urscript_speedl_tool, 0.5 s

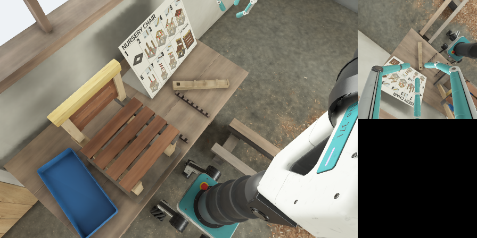R 223 548 647, 0 100 0, -46 0 -89, 48, tips 0 -30 199, 26 15 200, -26 15 200. Base. Camera 966, 7 92 40, 100 -8 0

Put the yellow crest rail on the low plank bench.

speedl(in_tool([-0.117, 0.204, -0.033, 0.00, 0.00, -0.62]), a=5)
rq_move(185)
set_thumb([0.000, 0.000, 0.000])
set_index([0.000, 0.000, 0.000])
set_middle([0.000, 0.000, 0.000])
set_base([0.000, 0.000, 0.000])
